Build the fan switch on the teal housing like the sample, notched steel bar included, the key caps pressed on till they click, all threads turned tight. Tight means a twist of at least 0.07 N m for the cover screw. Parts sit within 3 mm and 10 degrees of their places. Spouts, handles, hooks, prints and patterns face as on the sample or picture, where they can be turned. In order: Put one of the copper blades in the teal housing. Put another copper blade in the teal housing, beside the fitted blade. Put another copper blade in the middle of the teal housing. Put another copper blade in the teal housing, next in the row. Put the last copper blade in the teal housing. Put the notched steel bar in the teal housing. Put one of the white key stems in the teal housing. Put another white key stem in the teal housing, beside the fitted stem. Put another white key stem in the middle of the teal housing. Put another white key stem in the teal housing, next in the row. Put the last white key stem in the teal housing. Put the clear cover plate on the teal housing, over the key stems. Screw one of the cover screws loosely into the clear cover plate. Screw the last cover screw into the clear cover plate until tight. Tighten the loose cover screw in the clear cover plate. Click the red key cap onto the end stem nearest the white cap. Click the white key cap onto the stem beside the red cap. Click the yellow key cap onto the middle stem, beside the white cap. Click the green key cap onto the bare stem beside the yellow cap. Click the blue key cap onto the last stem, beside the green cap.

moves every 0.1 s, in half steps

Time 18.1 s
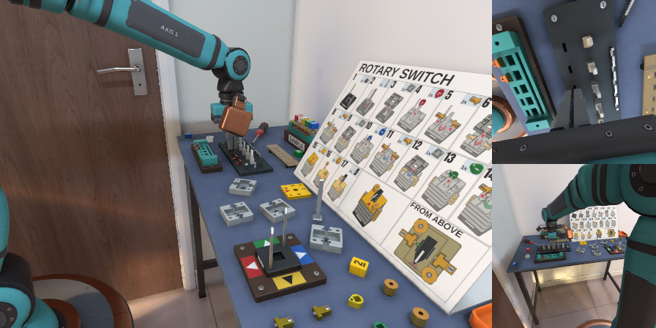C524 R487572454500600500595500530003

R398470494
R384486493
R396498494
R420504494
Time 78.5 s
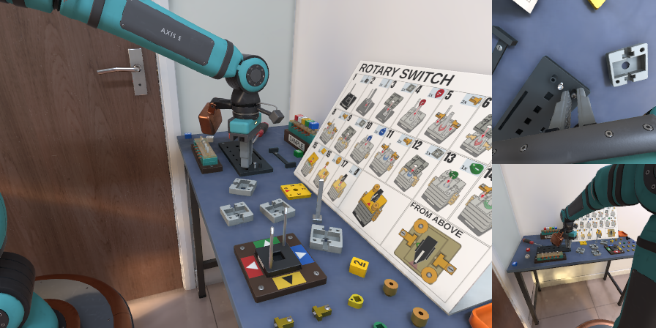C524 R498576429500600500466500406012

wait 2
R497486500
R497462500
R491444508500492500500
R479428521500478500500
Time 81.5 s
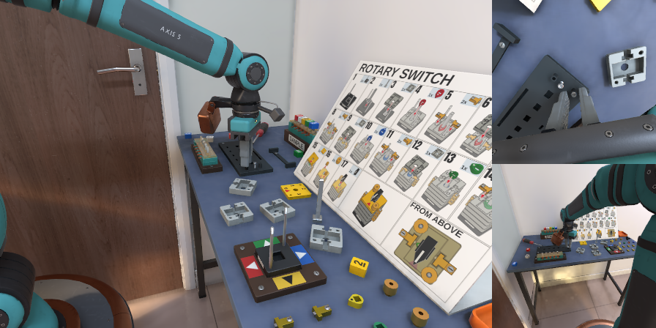C524 R498576429500600500470500405018

hold
R499498499
R499498499500500500482
hold
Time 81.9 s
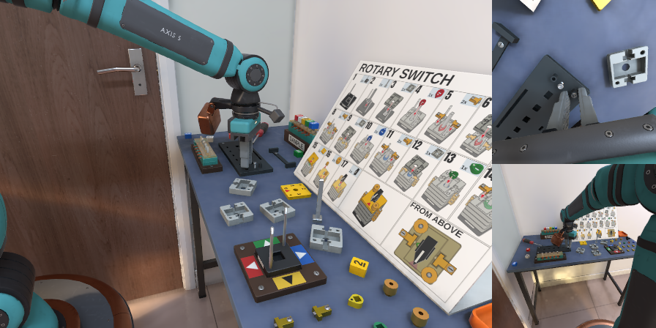C524 R498576429500600500470500405012

hold
hold
R499494499
R499488499
R499478499
R499468499
R499462499
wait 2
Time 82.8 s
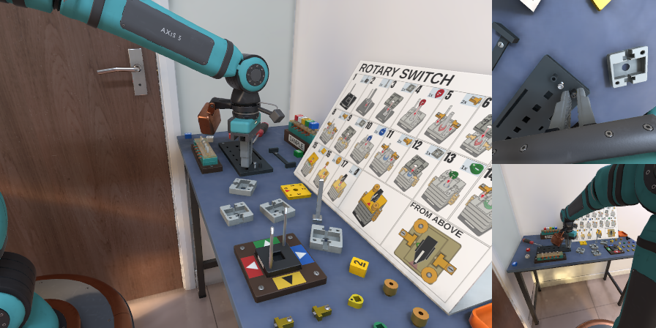C524 R498576429500600500470500405012

hold
R500478497
R500490497500500500510
R500494497500500500506
hold
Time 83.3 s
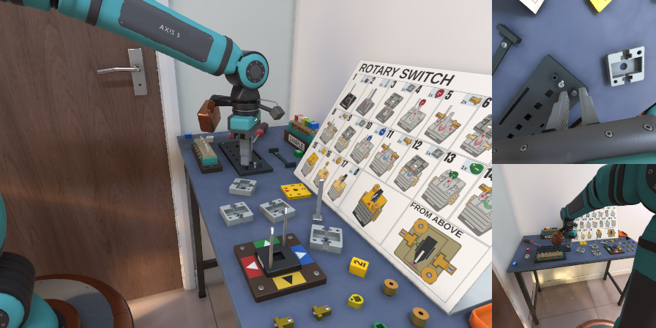C524 R498574429500600500470500405018

hold
hold
hold
R497502500500500500483
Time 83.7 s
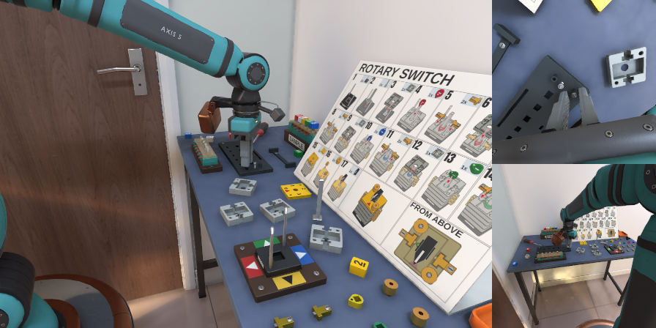C524 R498575429500600500470500405009

hold
R499500499
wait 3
R499488499
R499476499
R499462499
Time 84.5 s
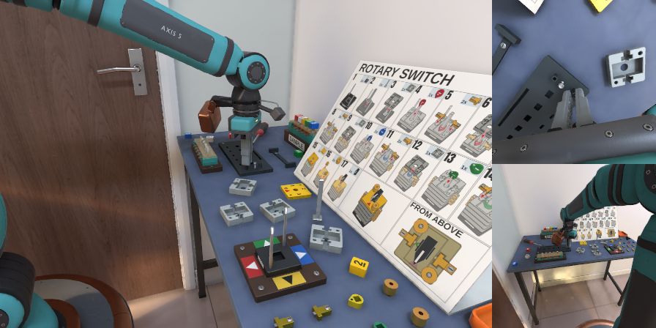C524 R499574429500600500470500405007

R496454501500498500500
R485446513500484500500
R471444531500468500500
R452456551500456500500
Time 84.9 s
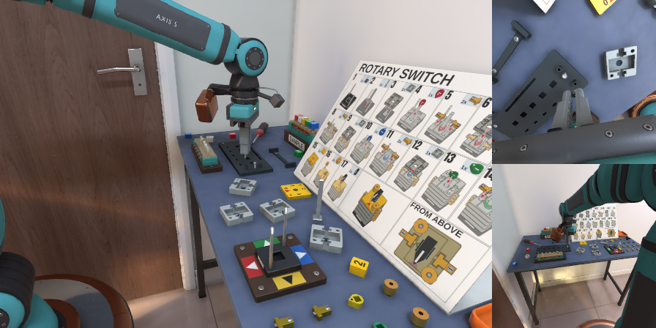C524 R497566431500600500477500403007

R438474569500452500500
R427488581500450500500
R424494586500450500500
R423496587500450500500
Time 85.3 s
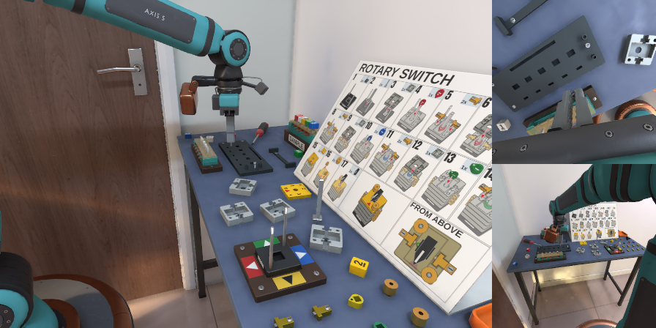C524 R486563444500600499505499400007

R421498586501450501500
R421498586501450501500
R421498586501450501500
R423500587501450501500
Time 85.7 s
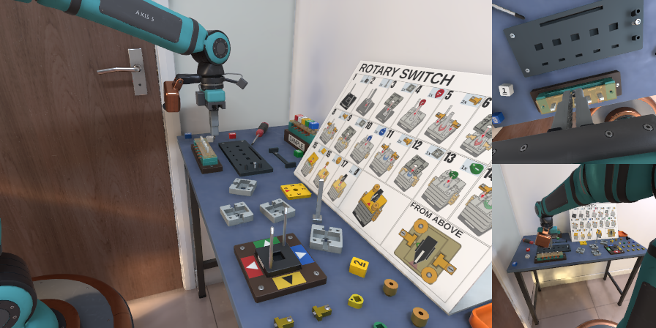C524 R474563458500600499533499406007

R427504583501450501500
R441514566503450500500
R458520546503452500500
R475518523500466500500
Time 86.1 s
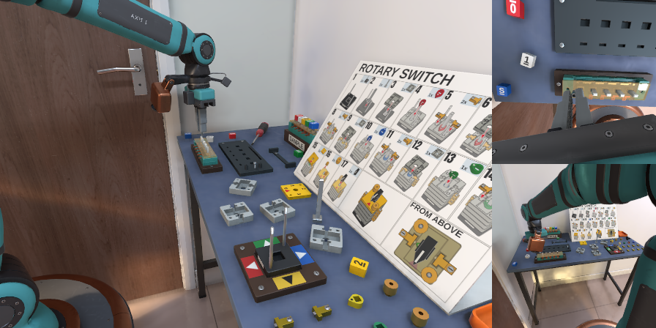C524 R464565470500600500558500419007

R488508511500482500500
hold
R497498500
hold
hold
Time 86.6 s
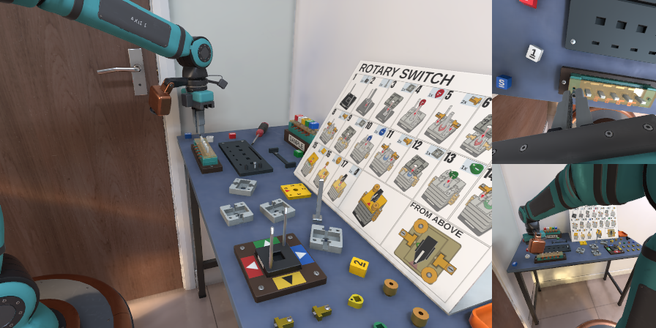C524 R462567471500600500564499423007

R499506499
R499512499
R500516497
R500514497
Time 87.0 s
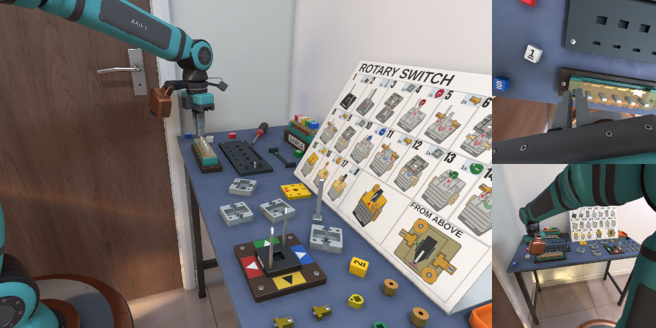C524 R462569471500600500564499423007

R500512497
R499512499
R499510499
hold
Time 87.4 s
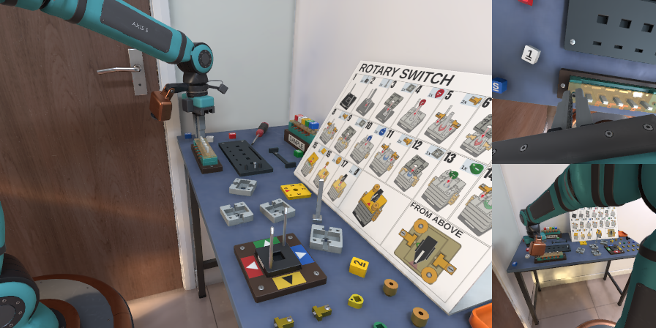C524 R462571471500600500564499423007

hold
hold
hold
hold
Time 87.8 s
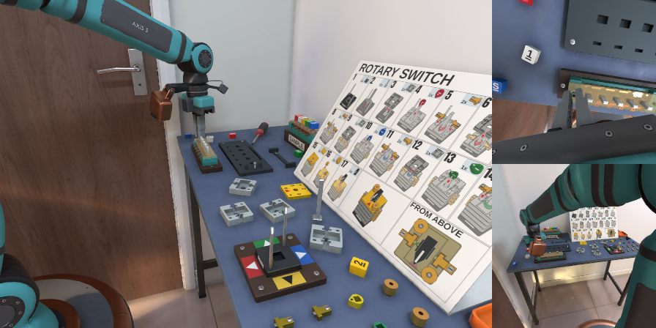C524 R462571471500600500564499423007

hold
hold
hold
hold
R499504499500530500500
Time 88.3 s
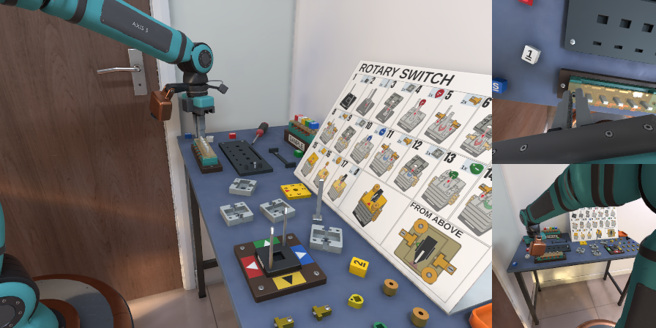C524 R462571471500600500564499423007

R499504499500564500500
R499504499500600500500
R499504499501620499500
R499504499501634499500
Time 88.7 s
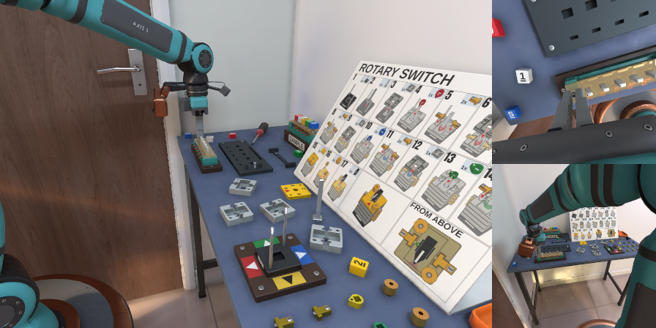C524 R462571471500600499515499401007

R499504499501638499500
R499504499503640500500
R499504499503640500500
R499504499501642499500
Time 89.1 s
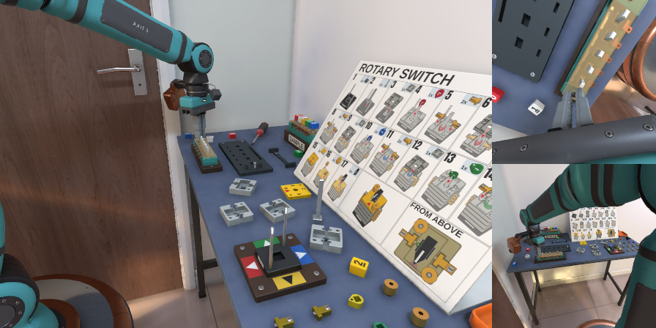C524 R462571471500600499441500420007

R499504499500642500500
R499504499500642500500
R499504499501640499500
R499504499501640499500
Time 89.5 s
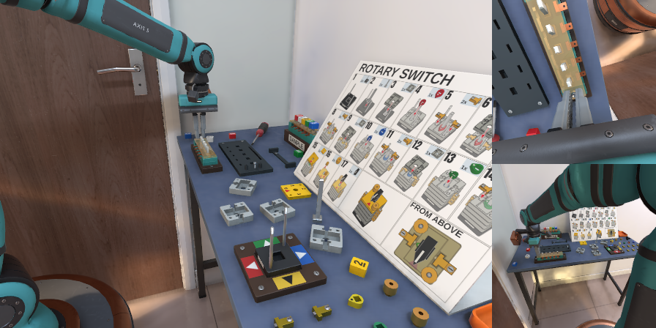C524 R462571471499600499401499486007

R499504499501640499500
R499504499500642500500
R499504499500642500500
R499504499499642499500
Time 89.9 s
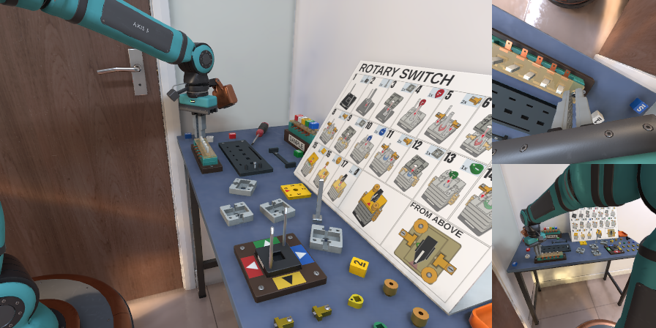C524 R462571471499600500421499561007

R499504499499640499500
R499504499499640499500
R499504499500640500500
R499504499500642500500
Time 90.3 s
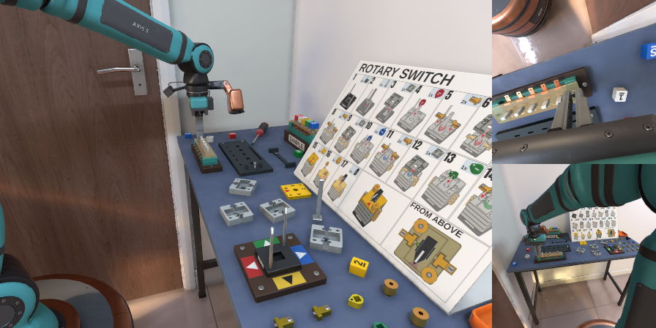C524 R462571471499600500487500599007

R499504499500642500500
R499504499500642500500
R499504499500640500500
R499504499500640500500
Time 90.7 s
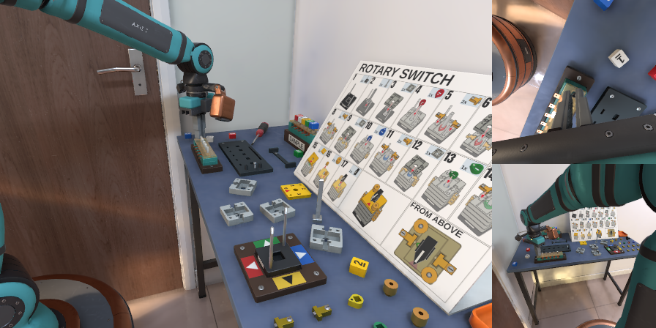C524 R462571471500600501562499578007

R499504499500640500500
R499504499499642501500
R499504499499640501500
R499504499500638500500
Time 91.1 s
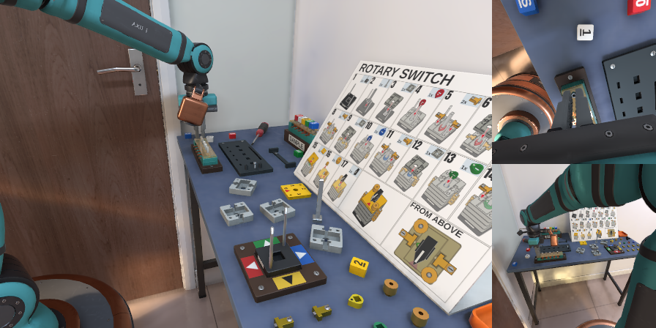C524 R462571471500600500599500511007

R499504499500630500500
R497504497500606500500
R497504497501578501510
R497504497501546501504
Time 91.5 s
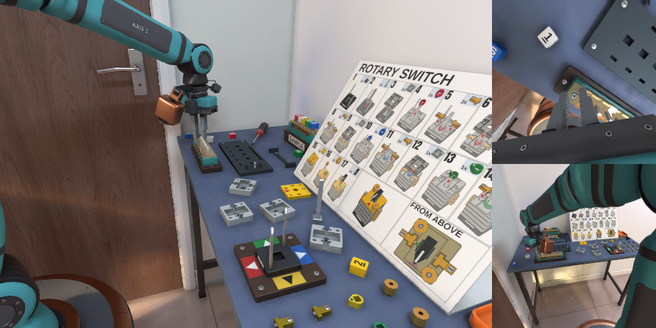C524 R462572471500600500589500455017

hold
hold
hold
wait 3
R499474499
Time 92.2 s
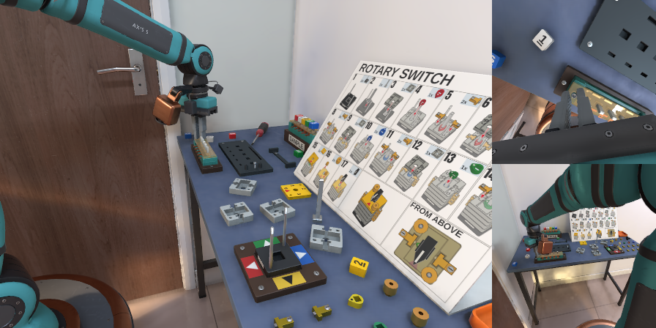C524 R462572471500600500587500450011

R499454499500494500500
R499456499500468500500
R499472499500438500500
R499488499500404500500
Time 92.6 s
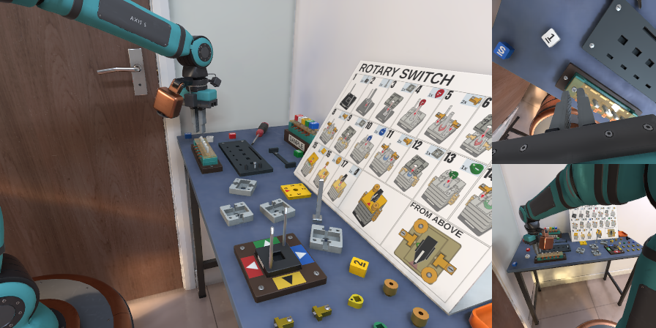C524 R462566471500600500593500463011

R499494499500382500500
R499496499501368499500
R499498499501364499500
R500498497501362499500
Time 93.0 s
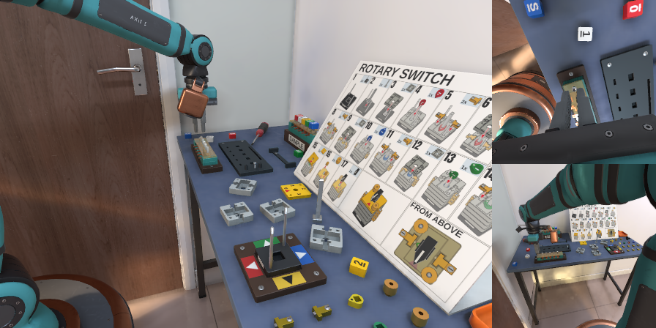C524 R462566471500600500595500531011

R500498497500362500500
R499498499499360499500
R499498499501360499500
R497496497501360499500
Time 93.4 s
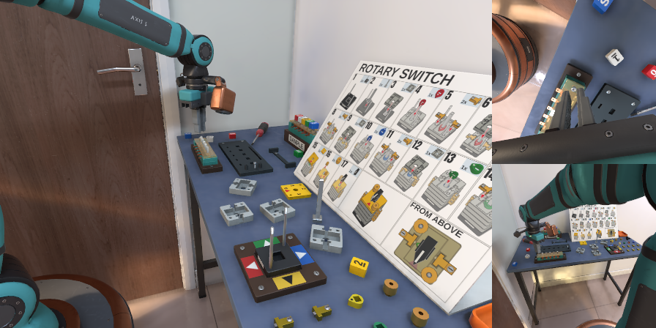C524 R462566471500600500544500590011

R497496497501362499500
R499496499500362500500
R499498499500362500500
R499498499500362500500
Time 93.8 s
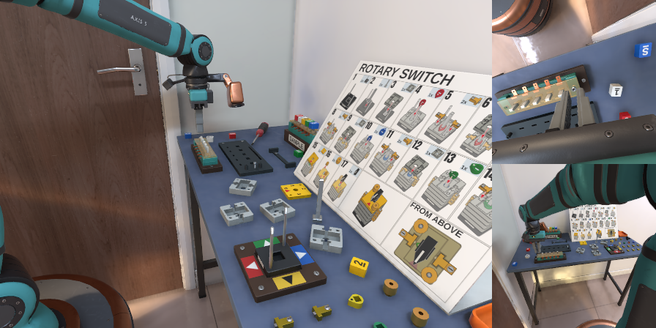C524 R462566471500600500468500595011

R497498497501362499500
R497496497501362499500
R499496499501362501500
R500498497500360500500
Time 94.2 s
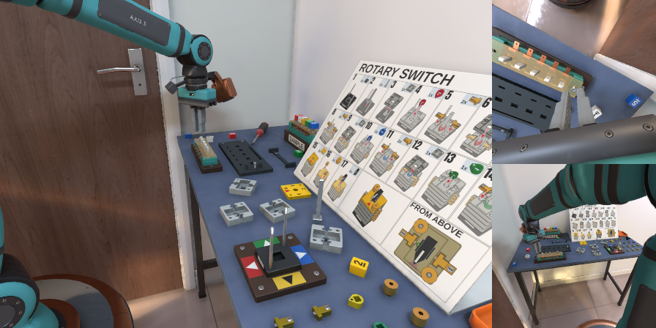C524 R462566471500600500410500545011

R500498497500360500500
R499498499500362500500
R499496499500362500500
R499498499500368500500
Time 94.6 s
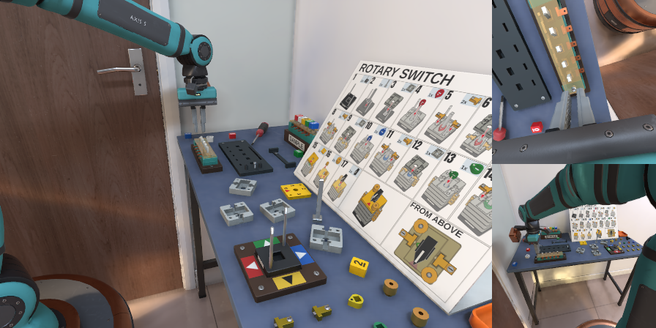C524 R462566471500600500405500468011

R503498495500378500507
R523498474500402500500
R547496453499424501500
R566496433499440501500
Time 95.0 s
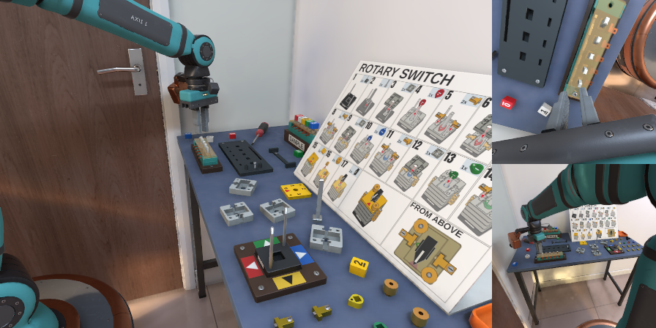C524 R465566468501600500441500420018

R577496424500448500500
R581498420500450500500
R583498419500450500500
R583498419500450500500
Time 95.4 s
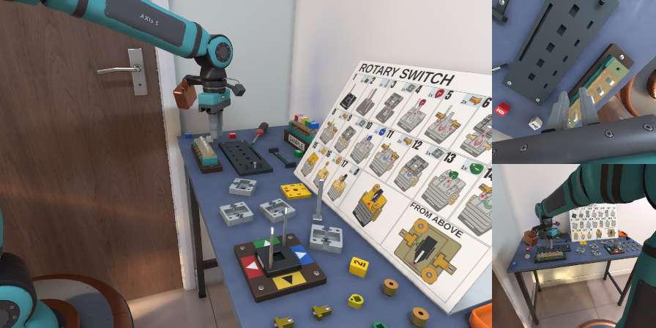C524 R478566456500600500467500406018

R583498419500450500500
R583498419499450499500
R583498419499450499500
R583502419499450499500
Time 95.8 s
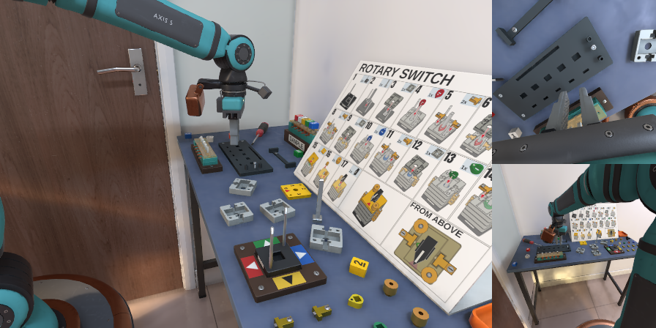C524 R492566443500600500495500400018

R578506422499450499500
R562518440499450499500
R541526459499454499500
R521522479499466499500
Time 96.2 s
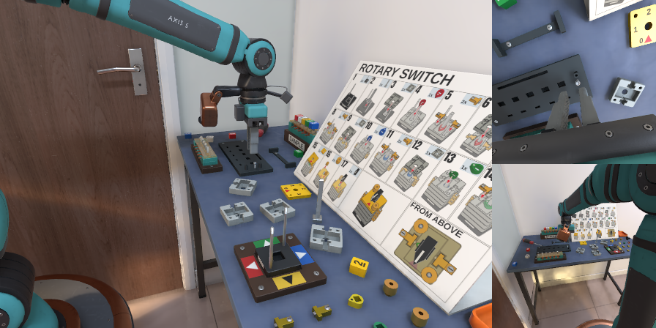C524 R503569433500600500523500403018

hold
hold
hold
hold
R499498499
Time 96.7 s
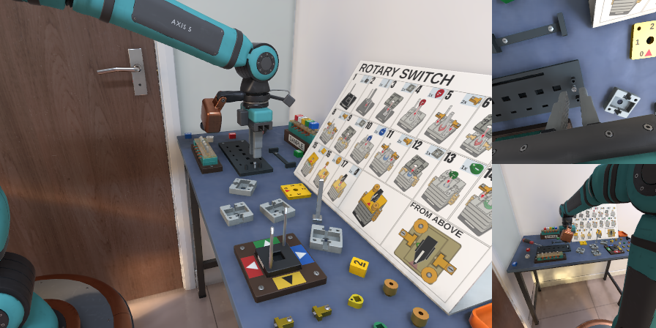C524 R504570432500600500531500405018

R497508497
R497522497
R496532498
R496530498
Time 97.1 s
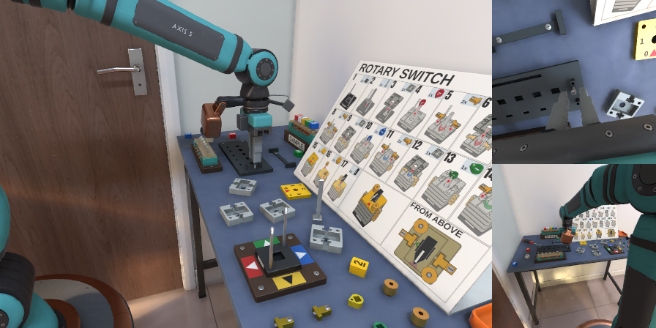C524 R504574432500600500531500405018

R496520498
R499510499
R499504499
hold
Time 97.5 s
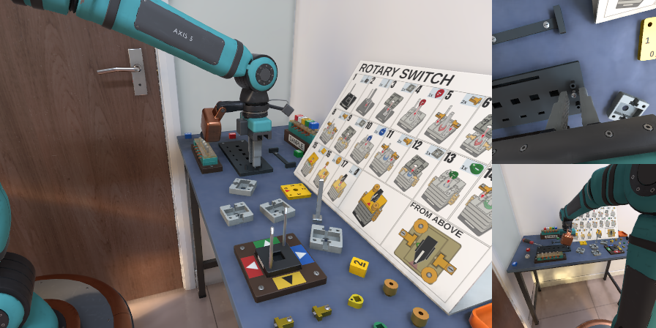C524 R504576432500600500531500405018

R499498499500500500482
hold
hold
R499498499
R499494499
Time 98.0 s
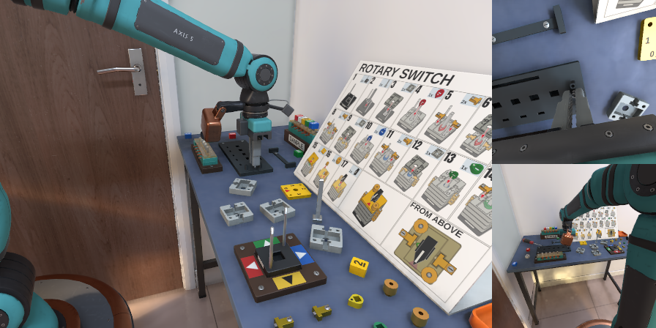C524 R504576432500600500531499405008

R499474499
R494452500
R471442504500496500500
R443444508500492500500
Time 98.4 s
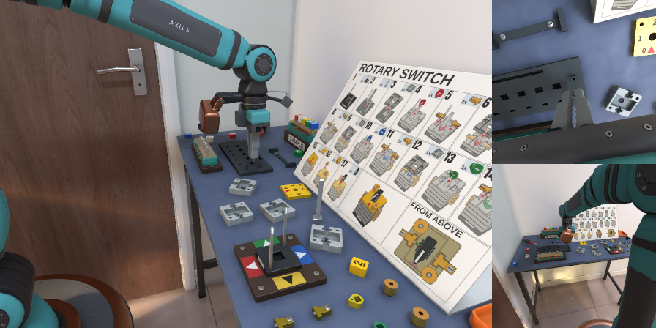C524 R502570432500600499532499405008

R414460515500488500500
R394476516501488501500
R384490520501486501500
R384496520501486501500
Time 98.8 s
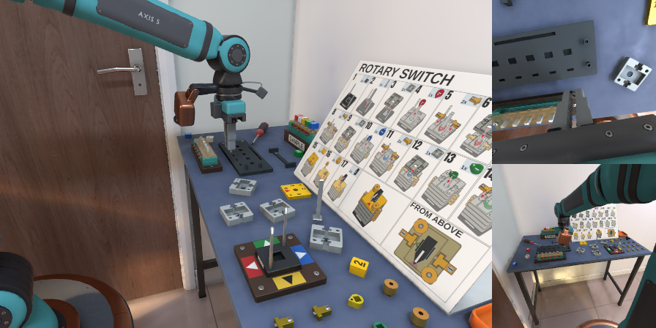C524 R485566435500600500539500408008

R400502517500486500500
R424504511500488500500
R454504506
hold
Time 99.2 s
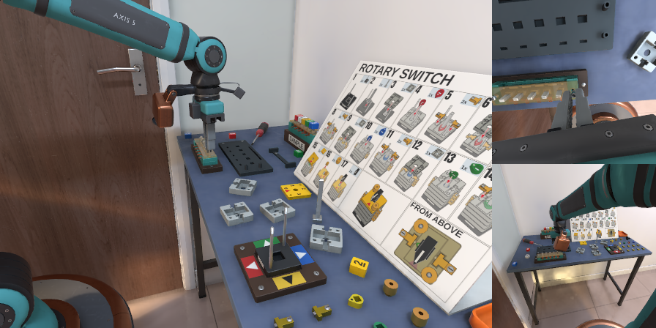C524 R474567437501600500544499410008

R492500499501498501500
hold
hold
hold
R499504499
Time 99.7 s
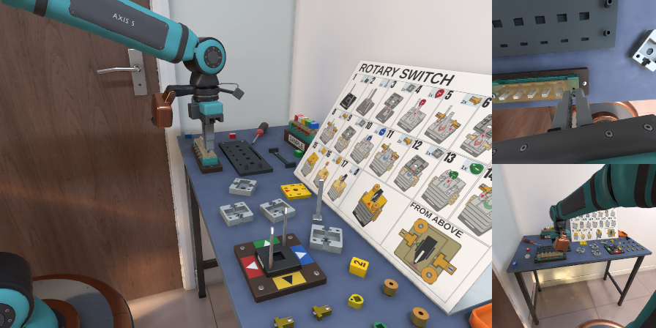C524 R473567437500600500545500411008

R496512498
R496516498
R497516497
R499514499
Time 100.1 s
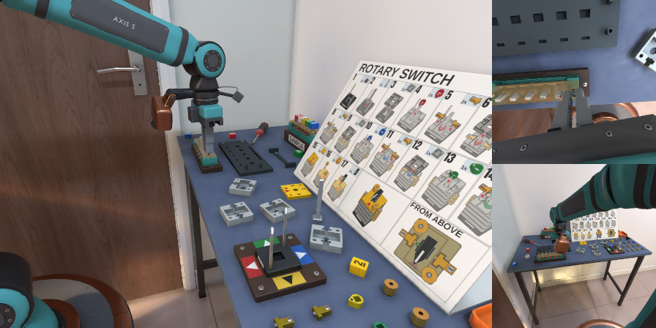C524 R473570437500600500545500411008

R499514499
hold
R499504499
hold
hold
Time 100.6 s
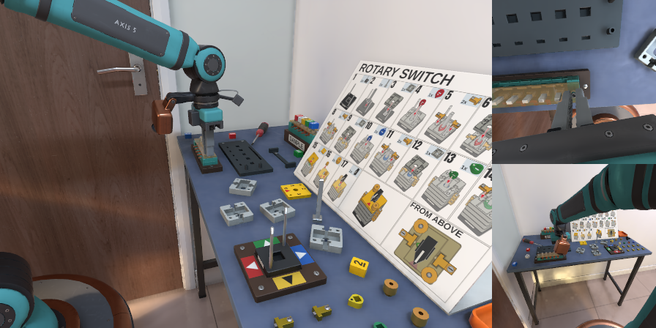C524 R473571437500600500545500411008

R499500499500532500500
R499500499500564500500
R499500499500600500500
R499500499500620500500
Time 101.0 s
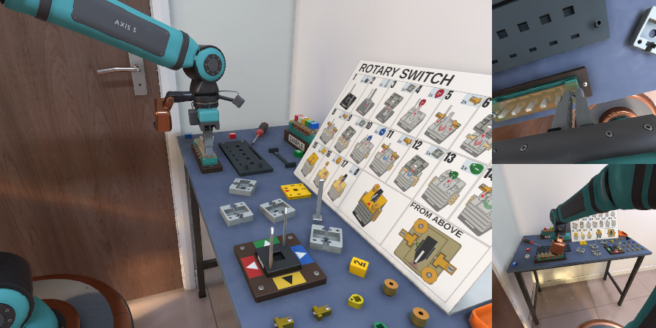C524 R473571437500600500518500402008

R499500499500634500500
R499500499500638500500
R499500499500640500500
R499500499500640500500
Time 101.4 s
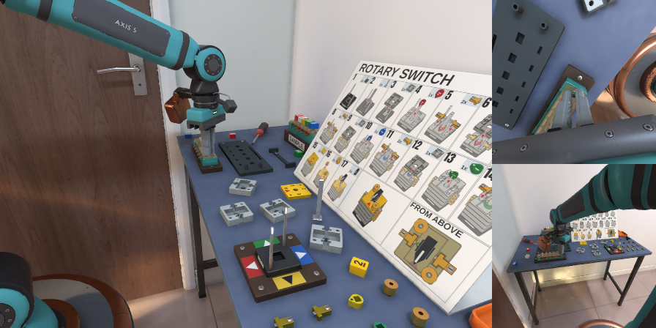C524 R473571437500600500446500416008

R499500499500642500500
R499500499500642500500
R499500499500642500500
R499502499500640500500
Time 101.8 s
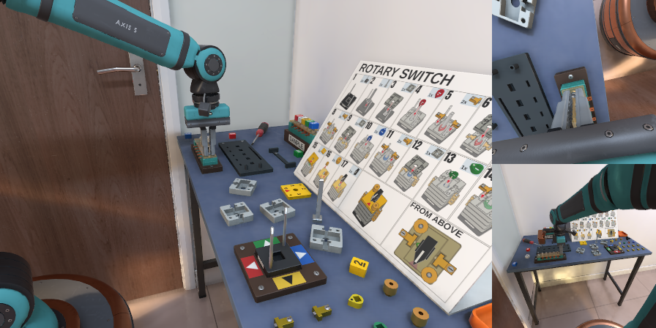C524 R473572438500600500402500480008

R499502499500640500500
R499502499500640500500
R497502497500642500500
R497502497500642500500
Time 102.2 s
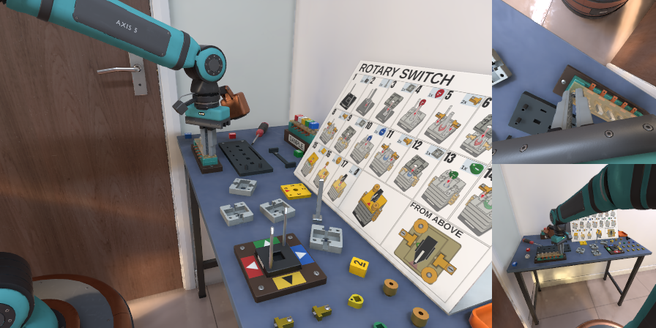C524 R473572437500600500417500556008

R497502497500642500500
R497502497500640500500
R497502497500640500500
R497502497500640500500
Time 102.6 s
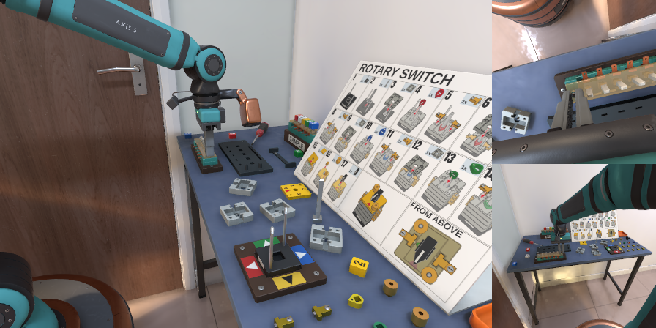C524 R473572437500600500481500598008

R497502497500642500500
R497502497500642500500
R497502497501642501500
R496502498501640501500
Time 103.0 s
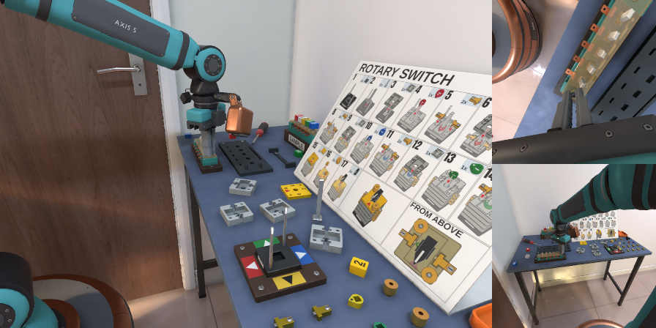C524 R473572437501600500557499582008

R496502498501640501500
R496502498499640501500
R497502500499642501500
R497502500501642501500
